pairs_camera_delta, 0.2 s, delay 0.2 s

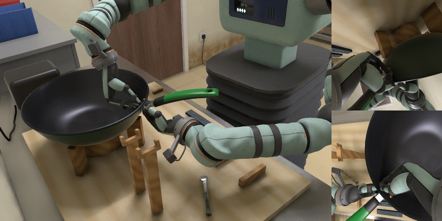R -71 -15 715, 86 51 -3, -45 79 43, 0, tips 11 35 104, 18 40 105, 3 38 104. L -56 -7 722, -76 -65 9, 11 -26 -96, 0, tips 15 -29 90, 16 -46 91, 6 -37 61. Base. Camera 1397, -7 -83 -56

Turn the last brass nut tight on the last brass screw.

R: position x=+0 y=+1 z=+0 grip=+1 thumb thumb_x=+2 thumb_y=+5 thumb_z=-2 index index_x=-1 index_y=-3 index_z=-1 middle middle_x=+0 middle_y=+0 middle_z=+0 | L: position x=+0 y=+1 z=+2 rotation rx=-28.0 ry=-13.6 rz=+5.8 thumb thumb_x=+1 thumb_y=-7 thumb_z=-2 index index_x=+1 index_y=+4 index_z=-1 middle middle_x=+0 middle_y=+0 middle_z=-4 | base forward=+0 left=+0 turn_left=+0.0
